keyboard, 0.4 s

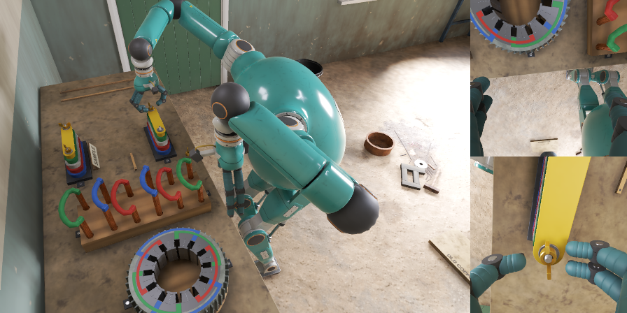R -293 724 991, 0 100 0, -79 0 -62, 40, tips 0 -32 130, 12 25 131, -12 25 131. L 2 575 491, 0 100 0, -25 0 97, 126, tips 0 75 145, 12 -74 147, -12 -74 147. Base. Camera 846, 2 70 71, 100 -3 0

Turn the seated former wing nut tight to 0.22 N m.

R> a1 f4 x15 thumb 0 6 0 index 0 -6 0 middle 0 -6 0
